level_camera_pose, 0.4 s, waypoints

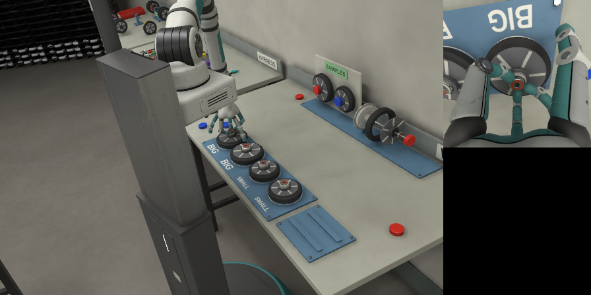R -108 899 1561, 0 100 0, 60 0 80, 24, tips 0 -20 132, 94 -30 143, 12 16 132, -11 16 132, -93 -31 143. Base. Camera 957, -9 53 85, 99 17 0
R473725640500600500560500580024t500500500i500500500m500500500r500500500l500500500 B500500500

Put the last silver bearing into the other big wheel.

R473723640500600500560500580027t500499499i510497493l490497493
